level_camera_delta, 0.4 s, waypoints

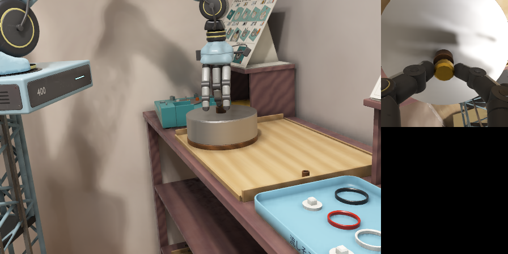R 73 257 1279, 0 100 -1, -18 -1 -98, 23, tips 0 -25 175, 30 95 176, 0 21 178, -30 96 176. Camera 402, -2 26 97, 100 7 0

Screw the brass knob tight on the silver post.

R500499500501537500485t500513496i500500500m500480492r500500500
